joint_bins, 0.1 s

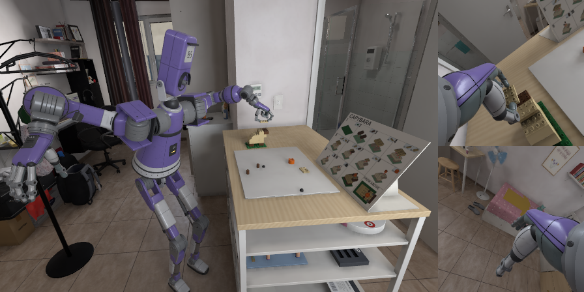R joints 87 142 -52 121 -88 68 -132, 209 -572 266, 0 0 -100, 54 -84 1, 96, tips 15 -12 123, 21 106 124, 4 106 125, -13 107 122. L joints 118 121 -81 122 71 -71 41, 304 549 157, 1 0 -100, -79 -61 -1, 26, tips 16 -19 107, 17 -76 108, 6 -45 62, -10 -43 56. Torso joints 435. Base. Camera 894 -683 553, -57 73 -38, 80 60 -6

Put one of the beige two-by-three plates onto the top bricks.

128 128 128 128 128 128 128 255 128 128 128 128 128 128 128 128 128 128 128 128 126 130 121 129 123 135 132 30 128 128 128 128 128 128 128 128 128 128 128 128 128 128 128 128
